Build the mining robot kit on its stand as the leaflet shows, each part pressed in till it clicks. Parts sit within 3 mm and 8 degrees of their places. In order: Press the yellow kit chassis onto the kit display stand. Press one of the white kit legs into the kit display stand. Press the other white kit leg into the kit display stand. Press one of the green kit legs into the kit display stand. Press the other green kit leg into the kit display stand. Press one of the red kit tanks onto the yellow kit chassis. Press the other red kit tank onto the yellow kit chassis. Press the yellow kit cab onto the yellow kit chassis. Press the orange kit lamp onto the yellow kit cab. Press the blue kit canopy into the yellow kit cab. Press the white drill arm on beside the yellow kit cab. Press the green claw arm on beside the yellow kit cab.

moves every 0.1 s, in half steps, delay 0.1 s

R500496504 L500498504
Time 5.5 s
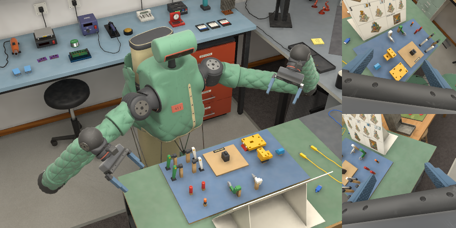C540 R452778485568567471457505410110e345838538 L605771590456563436413487547110e669832695

R500494504 L500496504
R500488504e498486500 L500488504e500494494
R500478502e500478500 L500478502e498486496
R500468502e500468500 L500470502e498476496
R500460504e500460500 L500462504e500468498
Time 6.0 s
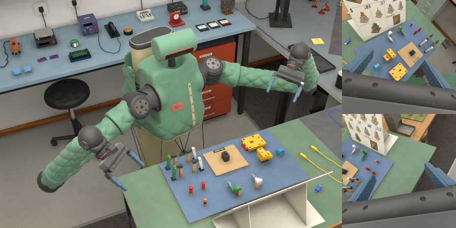C540 R452775484568567472457506410110e345836538 L605768590456563436413487547110e669830695

R500454504e498452500 L500456504e500462494
R500442504e496440500 L500444504e500454490
R500440504e494436500 L500440504e500450490
R500448504e496446500 L502448504e500456494
R500454504e498452500 L502456502e500462494
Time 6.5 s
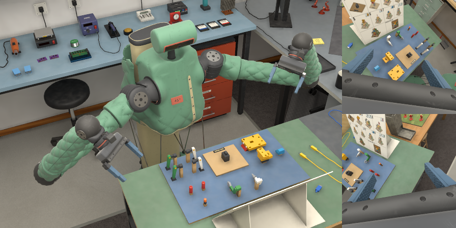C540 R452761485568567472457506410110e345821538 L605754590456563436413487547110e669815695

R500458504e498456500 L500460502e498466496
R500456502e498454500 L500456504e498462496
R500454504e498452500 L500454504e500460496
R500456504e500456500 L500458504e500464496
R500458504e500456500 L500458504e498466494
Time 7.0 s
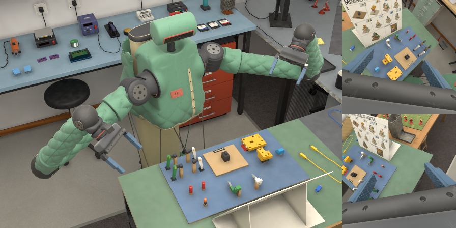C540 R452751485568567471457506410110e344812538 L605744590456563436413487547110e669807695

R500454504e498452500 L500454504e498460494
R500450504e498448500 L500452504e500458494
R500452504e498450500 L500454504e500460494
R500456504e498454500 L500456504e498464494
R500454504e498452500 L500456502e498462496
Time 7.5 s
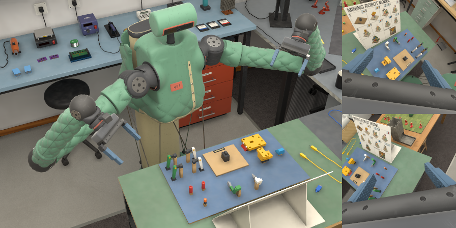C540 R452740485568567472457506410110e345801538 L605733590456563436413487547110e669796695

R500450504e498446500 L502452502e500458494
R500452504e498450500 L502454504e500460494
R500456504e498454500 L500456506e500464494
R500456504e498454500 L500458504e500464494
R500460504e498458500 L500462504e498468496
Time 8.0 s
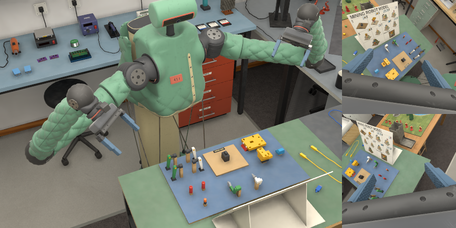C540 R452729485568567471457506410110e344790538 L605722590456563436413487547110e669784695

R500458504e498454500 L500458504e498464494
R500458504e498456500 L500458504e498464494
R500454504e498452500 L500454504e500462494
R500456504e498452500 L500456504e498462494
R500460504e500458500 L500460504e498464498
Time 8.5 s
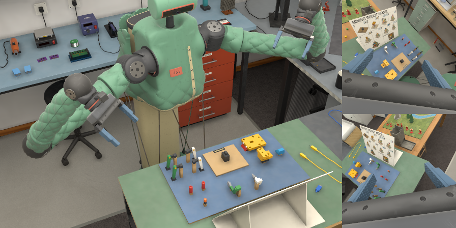C540 R452718485568567471457506410110e345780538 L605712590456563436413487547110e669774695

R500468504e504468500 L500470504e498472502
R500478504e502478498 L502480504e498484500
hold
hold
hold
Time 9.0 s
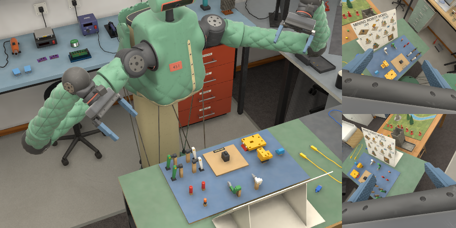C540 R452713484568567472457506410110e345774538 L605707590456563436413487547110e669767696

R500494506
R500494506
hold
L500496504 B496496500
B489487500
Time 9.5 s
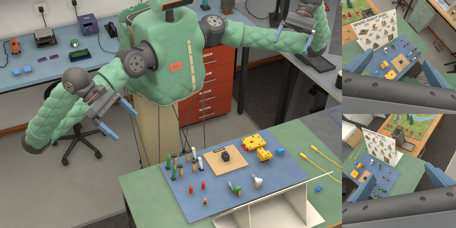C540 R452713485568567471457506410110e345774538 L605706590456563436413487547110e669767696

B480476500
B472467500
B465460500
B460454500
B460453500
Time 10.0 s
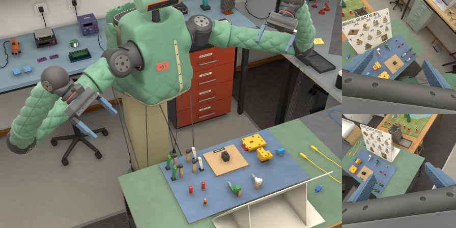C540 R431713487568567471457506410110e328775539 L584706592456563436413487547110e651766697

B460453500
B463457499
B469464499
B476472500
B486483500
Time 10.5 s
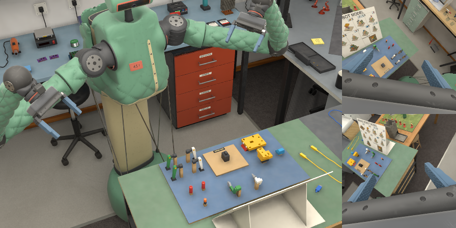C540 R402713488569567471457506410110e298773542 L555706593456563436413487547110e622767699

hold
hold
hold
hold
hold
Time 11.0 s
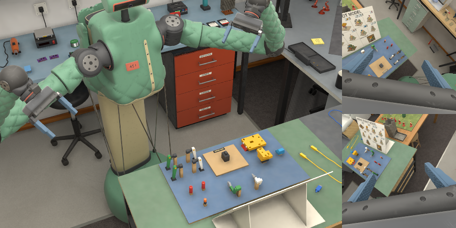C540 R400713489568567471457505410110e292772542 L553707593455563437413486547110e616767700

hold
hold
hold
hold
R502496504 L506498502500494500500
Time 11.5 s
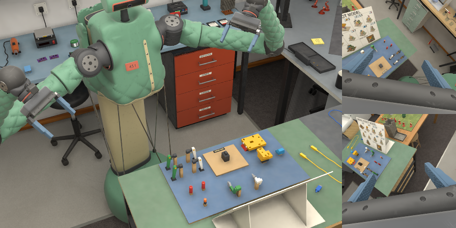C540 R399713489568567471457506410110e292774542 L552706593456563436413487547110e616767699

L508500500502488502500
L514516495504478502500
R498498504 L520536493506470504500
L524550493508466504500
L528558493508464504500
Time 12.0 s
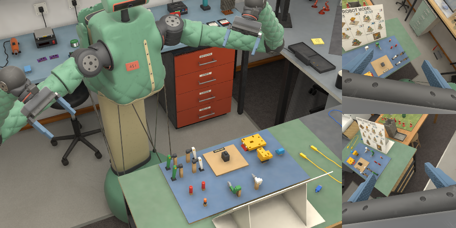C540 R399713488568567471457506410110e292774542 L555711592466565432406483531110e616766704

L528562495508462504500
L526562495508462504497
L524564495508464504500
L522564495508464504495
L524566497508462504500
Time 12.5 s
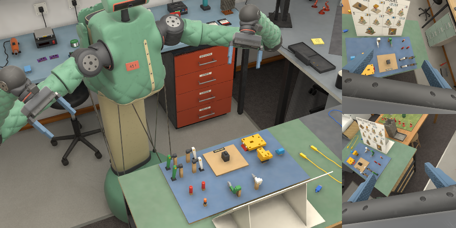C540 R399713488568567471457506410110e292774542 L562729589487570430402479497105e616768713

L524566497508462504500
L522566499508464504500
L522570499508464504500
L522568501508464504500
L522568501508462504496
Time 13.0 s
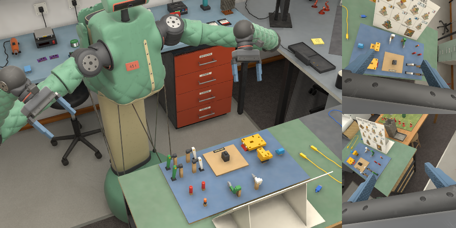C540 R399713488568567471457506410110e292774542 L568747588508575434410477463105e615772717

L520568503510462504500
L520568503508464504495
L518568503508464504500
L518570503508464504500
L518570505508464504500
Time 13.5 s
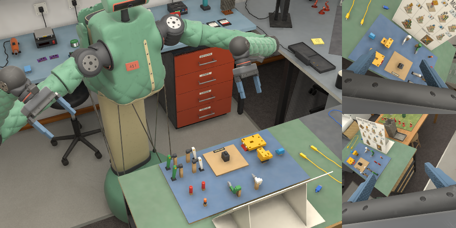C540 R399713488568567471457506410110e292774542 L573766587525580446429477434100e614777716

L518572507510464504500
L516570507510462504500
L514572505508462504500
L514572507508464504500e493522478
L514570509508464504500e501494486
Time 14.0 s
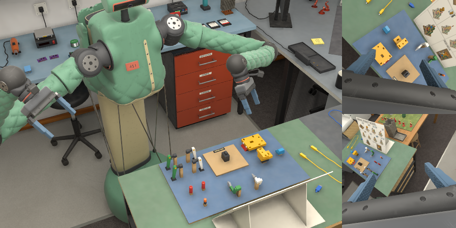C540 R399713488568567471457506410110e292774542 L577785588537585463456481412100e612785712

L512570510508464504500e508476488
L512572510508462504500e505484482
L512572510508462504500e503490478
L510574510510464504500e505484476
L510572512510464504500e507476476
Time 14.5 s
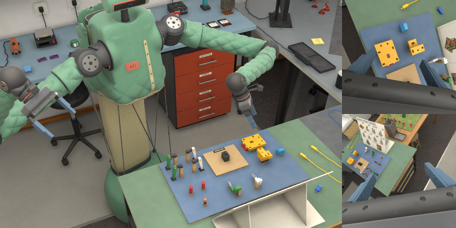C540 R399713488568567471457506410110e292774542 L580805590544588484488488401100e613782709

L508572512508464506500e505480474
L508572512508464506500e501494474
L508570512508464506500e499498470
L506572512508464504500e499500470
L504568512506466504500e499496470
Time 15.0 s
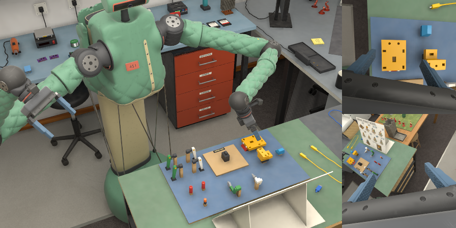C540 R399713488568567471457506410110e292774542 L583825592542591506522496402100e614778704

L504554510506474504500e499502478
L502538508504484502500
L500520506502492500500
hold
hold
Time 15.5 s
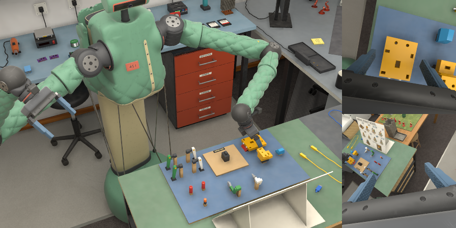C540 R399713488568567471457506410110e292774542 L584836594539591516538500408100e614779700

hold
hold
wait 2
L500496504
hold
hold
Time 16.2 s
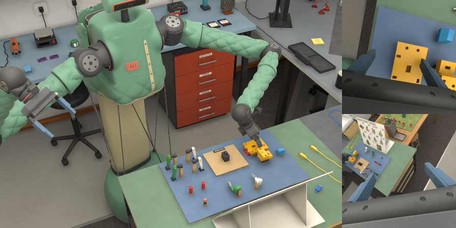C540 R399713488568567471457506410110e292774542 L584836594539591516538500408100e614779700

hold
L500478500
L500458494e505472480
L501442478498498502500e511440466
L505444462e510428452
L505492466e500466452
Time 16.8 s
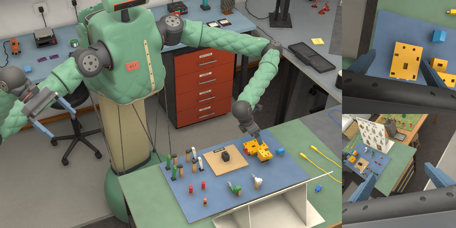C540 R399713489568567471457506410110e292774542 L583829592538591516538500408100e615772698

L503546480500498500500e495510468
L502558494
L502538500
L502516504
hold
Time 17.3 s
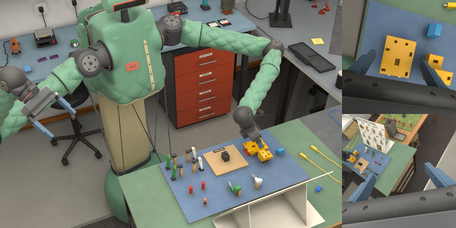C540 R399713489568567471457506410110e292774542 L584834586538591515540499408099e615770693

hold
hold
hold
hold
L500508510502500508488
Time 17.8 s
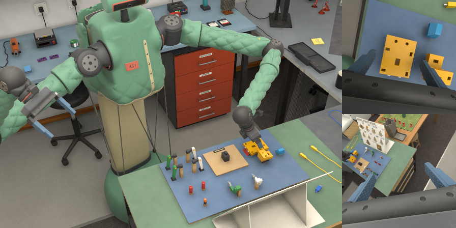C540 R399713488568567471457506410110e292773542 L584834586538591514540497408099e615770693

L499510516501500514500
L501510518499500520500
L503506516495500526500
L507506514493498528500
L508508510493498530500
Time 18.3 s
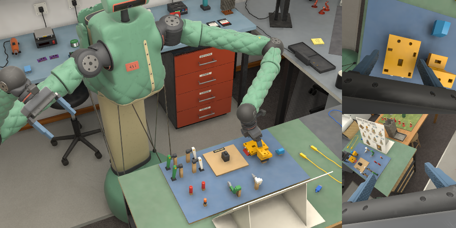C540 R399713488568567471457506410110e292774542 L584836588526596510539499408087e615771700

L510508506493500530500
L510506500491500528500
L510502494493500522500
L508500490495498514500
hold
